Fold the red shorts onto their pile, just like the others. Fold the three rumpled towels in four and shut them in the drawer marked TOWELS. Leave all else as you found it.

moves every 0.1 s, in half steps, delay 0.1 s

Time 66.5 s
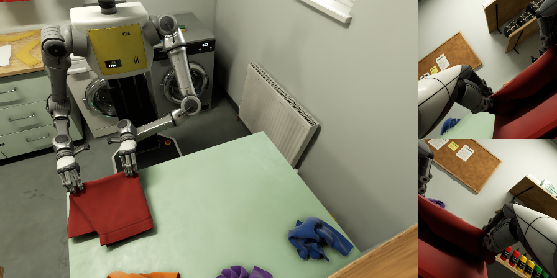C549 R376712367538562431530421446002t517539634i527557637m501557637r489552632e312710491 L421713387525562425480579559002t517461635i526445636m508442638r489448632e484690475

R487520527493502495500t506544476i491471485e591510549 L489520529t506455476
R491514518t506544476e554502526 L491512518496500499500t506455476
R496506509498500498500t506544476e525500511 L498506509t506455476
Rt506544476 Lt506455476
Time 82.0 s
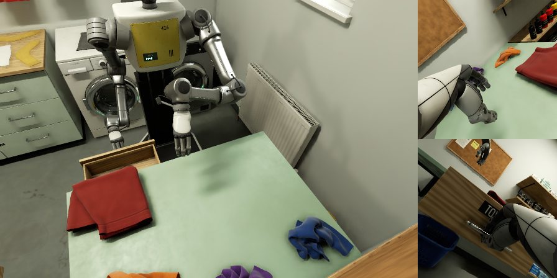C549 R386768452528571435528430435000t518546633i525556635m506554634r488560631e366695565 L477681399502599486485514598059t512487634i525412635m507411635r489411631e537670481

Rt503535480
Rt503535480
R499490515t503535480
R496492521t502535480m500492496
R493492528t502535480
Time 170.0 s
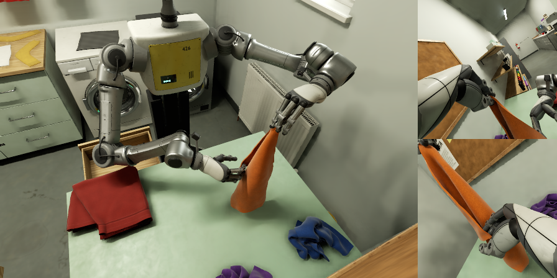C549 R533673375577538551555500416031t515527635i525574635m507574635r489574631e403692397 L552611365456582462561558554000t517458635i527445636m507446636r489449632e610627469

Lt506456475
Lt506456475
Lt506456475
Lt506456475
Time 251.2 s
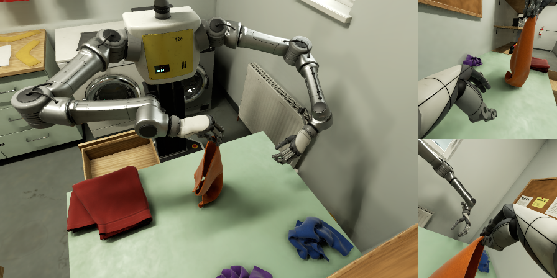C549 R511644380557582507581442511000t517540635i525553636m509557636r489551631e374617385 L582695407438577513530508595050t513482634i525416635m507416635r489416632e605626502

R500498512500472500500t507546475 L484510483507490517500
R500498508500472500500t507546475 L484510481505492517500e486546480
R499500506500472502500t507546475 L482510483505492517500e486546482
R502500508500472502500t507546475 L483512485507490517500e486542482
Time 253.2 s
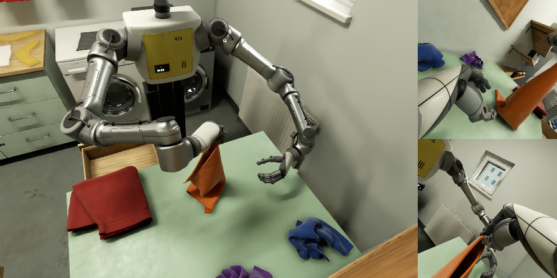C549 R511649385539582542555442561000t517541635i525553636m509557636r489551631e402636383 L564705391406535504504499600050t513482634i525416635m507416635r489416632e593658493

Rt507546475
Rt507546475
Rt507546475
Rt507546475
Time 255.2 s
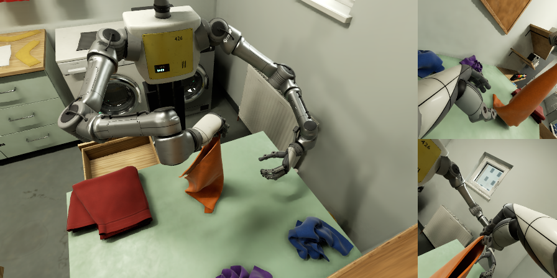C549 R512639384539582542555443561000t517541635i525554636m509557636r489551631e404629381 L565696391406534501501500600050t513482634i525416635m507416635r489416632e595656497

R499452496t507546475 L500458500
R500452498t507546475 L502458502500498500500
R499452496t507546475 L502458502500496500500
R499452496500498500500t507546475 L500458500
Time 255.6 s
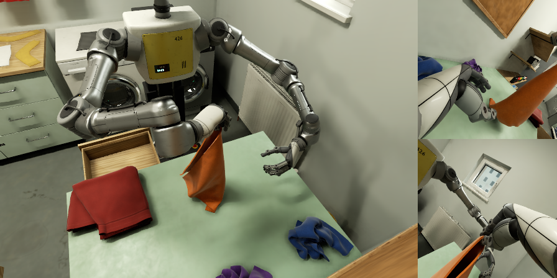C549 R512629383539582542555443561000t517541635i525554636m509557636r489551631e405625381 L566688391406535499499500600050t513482634i525416635m507416635r489416632e597652500

R497452496t507546475e518468499 L500458500500496500500
R499452496500500500500t507546475 L500458500
R499456496t507546475 L502460502500498500500
R498458498t507546475 L500462500498498500500e506480497
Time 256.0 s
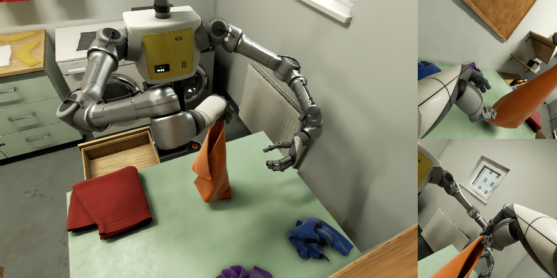C549 R513620381538582543555443561000t517541635i525554636m509557636r489551631e408618380 L567680390406534497497499600050t513482634i525416635m507416635r489416632e600648502

R498464498t507546475 L500468500
R498472498t507546475 L500476500500498500500
R498484500t507546475 L498486500
Rt507546475
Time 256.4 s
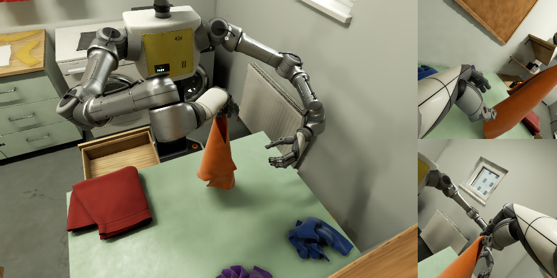C549 R513614381538582543555443561000t517541635i525553636m509557636r489551631e410614380 L567674390406534496495500600050t513482634i525416635m507416635r489416632e601644503

Rt507546475
Rt507546475
Rt507546475
Rt507546475
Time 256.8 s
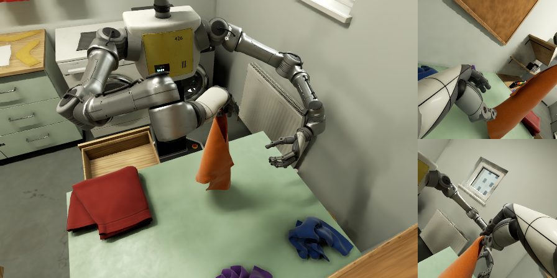C549 R513613381539582543555443561000t517541635i525553636m509557636r489551631e410614380 L567674390406534496495500600050t513482634i525416635m507416635r489416632e601643503

Rt507546475
Rt507546475
Rt507546475
Rt507546475
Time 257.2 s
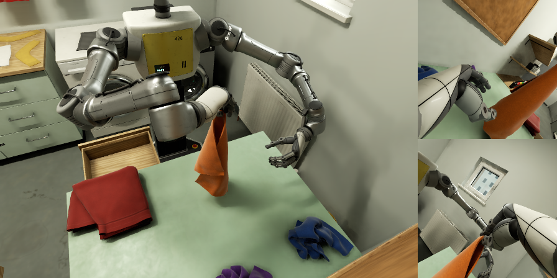C549 R513613381539582543555443561000t517541635i525553636m509557636r489551631e410614380 L567674390406534496495500600050t513482634i525416635m507416635r489416632e601643503

Rt507546475
Rt507546475
Rt507546475
Rt507546475
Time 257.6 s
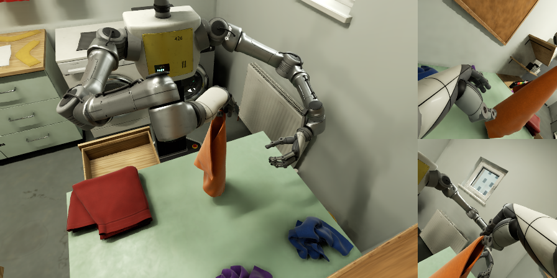C549 R513613381539582543555443561000t517541635i525553636m509557636r489551631e410614380 L567674390406534496495500600050t513482634i525416635m507416635r489416632e601644503

Rt507546475
Rt507546475
Rt507546475
Rt507546475
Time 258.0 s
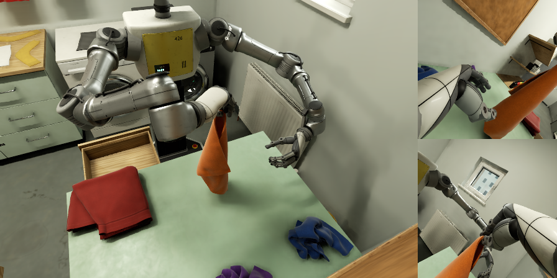C549 R513613381539582543555443561000t517541635i525553636m509557636r489551631e410614380 L567674390406534496495500600050t513482634i525416635m507416635r489416632e601644503

Rt507546475
Rt507546475
Rt507546475
Rt507546475
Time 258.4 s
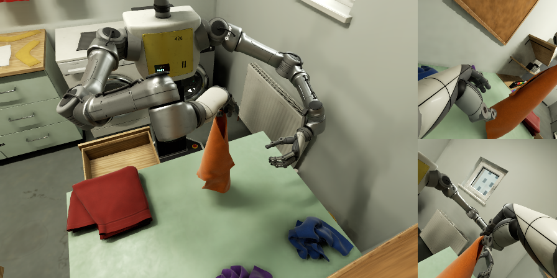C549 R513613381539582543555443561000t517541635i525553636m509557636r489551631e410614380 L567674390406534496495500600050t513482634i525416635m507416635r489416632e601644503

Rt507546475
Rt507546475
Rt507546475
Rt507546475
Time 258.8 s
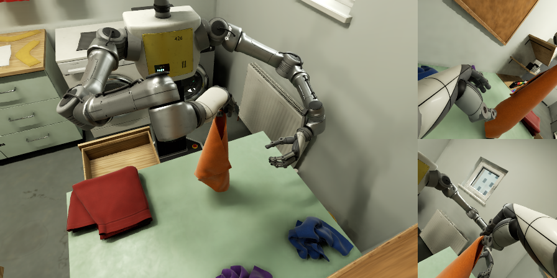C549 R513613381539582543555443561000t517541635i525553636m509557636r489551631e410614380 L567674390406534496495500600050t513482634i525416635m507416635r489416632e601644503

Rt507546475
Rt507546475
Rt507546475
Rt507546475
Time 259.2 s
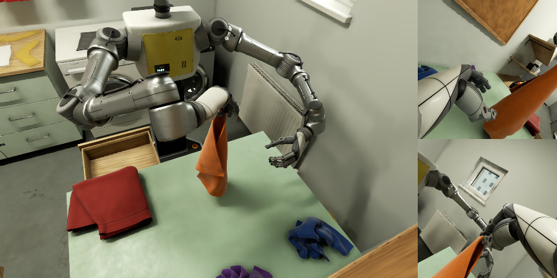C549 R513613381539582543555443561000t517541635i525553636m509557636r489551631e410614380 L567674390406534496495500600050t513482634i525416635m507416635r489416632e601644503

Rt507546475
Rt507546475
Rt507546475
Rt507546475
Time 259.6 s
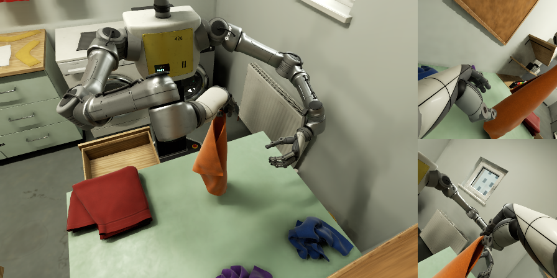C549 R513613381539582543555443561000t517541635i525553636m509557636r489551631e410614380 L567674390406534496495500600050t513482634i525416635m507416635r489416632e601644503

Rt507546475
Rt507546475
Rt507546475
Rt507546475
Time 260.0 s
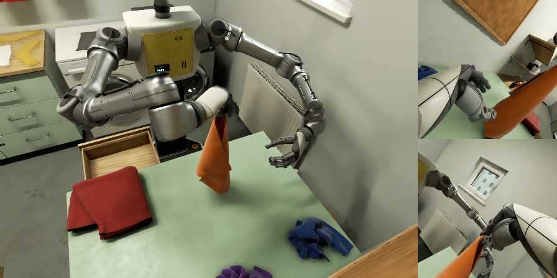C549 R513613381539582543555443561000t517541635i525553636m509557636r489551631e410614380 L567674390406534496495500600050t513482634i525416635m507416635r489416632e601644503

Rt507546475
Rt507546475
Rt507546475
Rt507546475
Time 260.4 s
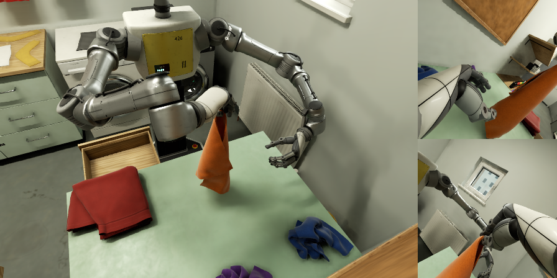C549 R513613381539582543555443561000t517541635i525553636m509557636r489551631e410614380 L567674390406534496495500600050t513482634i525416635m507416635r489416632e601644503

Rt507546475
Rt507546475
Rt507546475
Rt507546475
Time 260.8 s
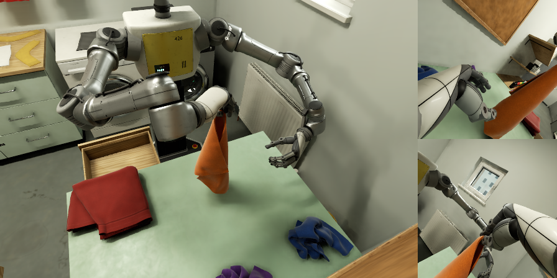C549 R513613381539582543555443561000t517541635i525553636m509557636r489551631e410614380 L567674390406534496495500600050t513482634i525416635m507416635r489416632e601644503

Rt507546475
Rt507546475
Rt507546475
Rt507546475
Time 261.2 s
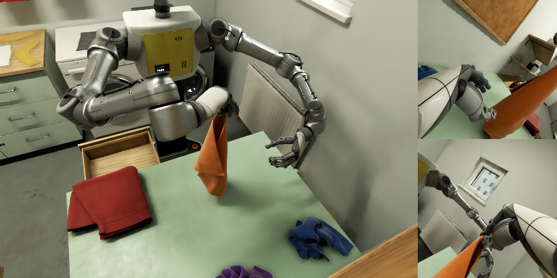C549 R513613381539582543555443561000t517541635i525553636m509557636r489551631e410614380 L567674390406534496495500600050t513482634i525416635m507416635r489416632e601644503

Rt507546475
Rt507546475
Rt507546475
Rt507546475
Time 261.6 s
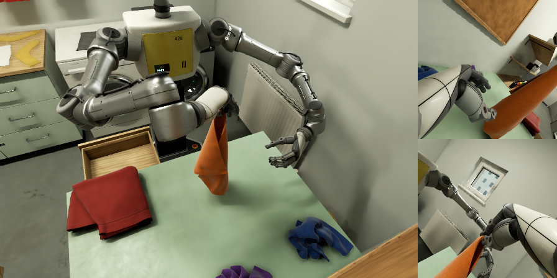C549 R513613381539582543555443561000t517541635i525553636m509557636r489551631e410614380 L567674390406534496495500600050t513482634i525416635m507416635r489416632e601644503

Rt507546475
Rt507546475
Rt507546475
Rt507546475
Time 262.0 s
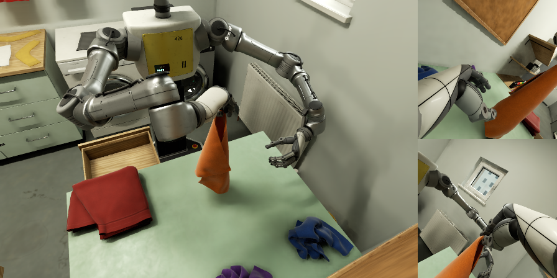C549 R513613381539582543555443561000t517541635i525553636m509557636r489551631e410614380 L567674390406534496495500600050t513482634i525416635m507416635r489416632e601644503

Rt507546475
Rt507546475
Rt507546475
Rt507546475
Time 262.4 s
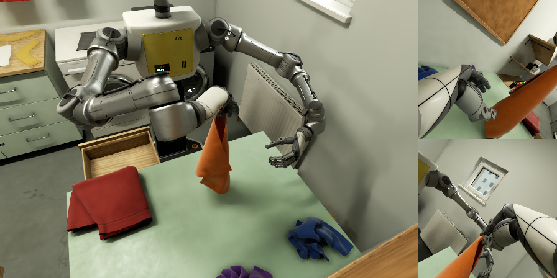C549 R513613381539582543555443561000t517541635i525553636m509557636r489551631e410614380 L567674390406534496495500600050t513482634i525416635m507416635r489416632e601644503

Rt507546475
Rt507546475
Rt507546475
Rt507546475
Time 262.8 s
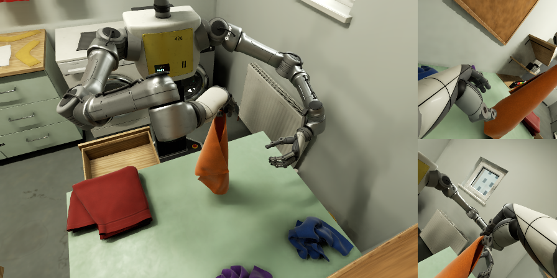C549 R513613381539582543555443561000t517541635i525553636m509557636r489551631e410614380 L567674390406534496495500600050t513482634i525416635m507416635r489416632e601644503

Rt507546475
Rt507546475
Rt507546475
Rt507546475
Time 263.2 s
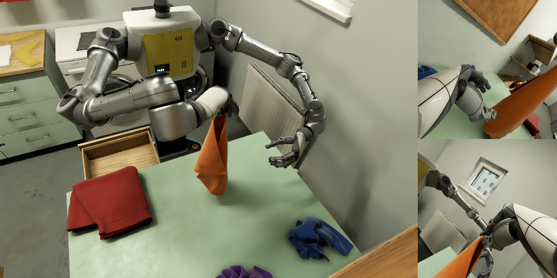C549 R513613381539582543555443561000t517541635i525553636m509557636r489551631e410614380 L567674390406534496495500600050t513482634i525416635m507416635r489416632e601644503

Rt507546475
Rt507546475
Rt507546475
Rt507546475
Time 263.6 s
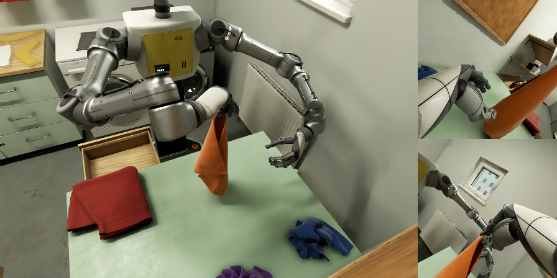C549 R513613381539582543555443561000t517541635i525553636m509557636r489551631e410614380 L567674390406534496495500600050t513482634i525416635m507416635r489416632e601644503

Rt507546475
Rt507546475
Rt507546475
Rt507546475
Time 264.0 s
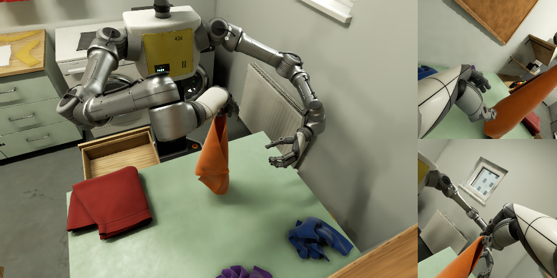C549 R513613381539582543555443561000t517541635i525553636m509557636r489551631e410614380 L567674390406534496495500600050t513482634i525416635m507416635r489416632e601644503

Rt507546475
Rt507546475
Rt507546475
Rt507546475
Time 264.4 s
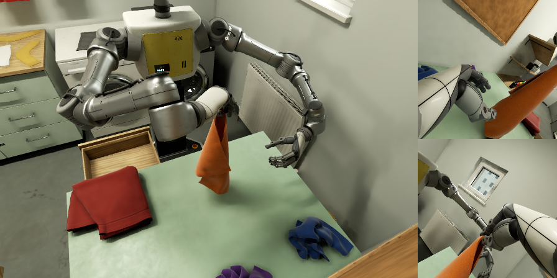C549 R513613381539582543555443561000t517541635i525553636m509557636r489551631e410614380 L567674390406534496495500600050t513482634i525416635m507416635r489416632e601644503

Rt507546475
Rt507546475
Rt507546475
Rt507546475
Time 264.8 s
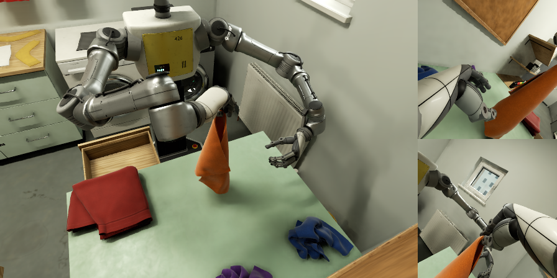C549 R513613381539582543555443561000t517541635i525553636m509557636r489551631e410614380 L567674390406534496495500600050t513482634i525416635m507416635r489416632e601644503

Rt507546475
Rt507546475
Rt507546475
Rt507546475
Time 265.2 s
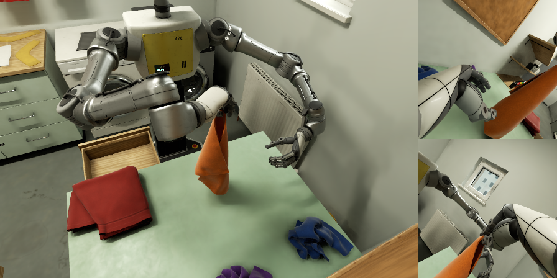C549 R513613381539582543555443561000t517541635i525553636m509557636r489551631e410614380 L567674390406534496495500600050t513482634i525416635m507416635r489416632e601644503

Rt507546475
Rt507546475
Rt507546475
Rt507546475
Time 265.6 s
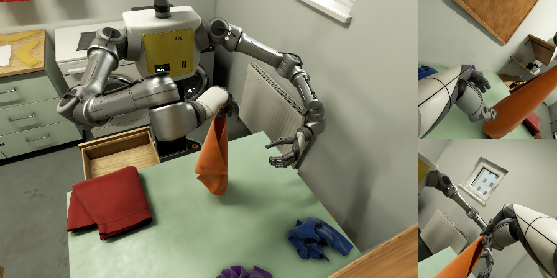C549 R513613381539582543555443561000t517541635i525553636m509557636r489551631e410614380 L567674390406534496495500600050t513482634i525416635m507416635r489416632e601644503

Rt507546475
Rt507546475
Rt507546475
Rt507546475
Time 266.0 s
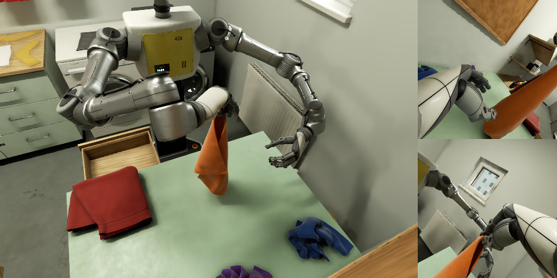C549 R513613381539582543555443561000t517541635i525553636m509557636r489551631e410614380 L567674390406534496495500600050t513482634i525416635m507416635r489416632e601644503

Rt507546475
Rt507546475
Rt507546475
Rt507546475
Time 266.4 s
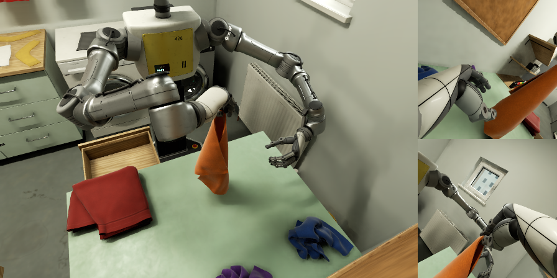C549 R513613381539582543555443561000t517541635i525553636m509557636r489551631e410614380 L567674390406534496495500600050t513482634i525416635m507416635r489416632e601644503

Rt507546475
Rt507546475
Rt507546475
Rt507546475 Lt500498500r500501500
